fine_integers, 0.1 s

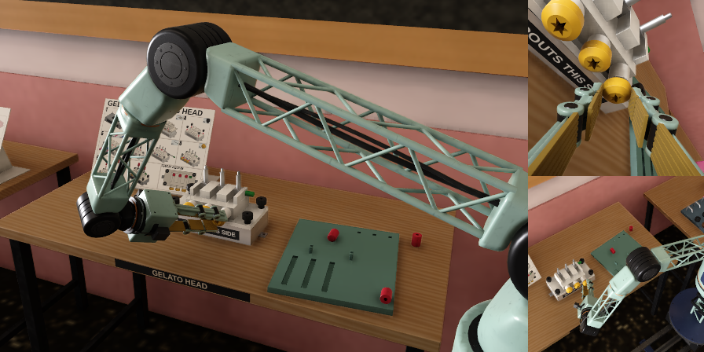R 771 -404 87, -46 -81 -36, -63 0 78, 38. Base. Camera 206 712 765, 32 -86 -40, -93 -36 2
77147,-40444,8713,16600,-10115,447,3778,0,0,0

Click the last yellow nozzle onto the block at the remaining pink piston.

77094,-41025,8712,16576,-10184,574,2912,-3,1,2
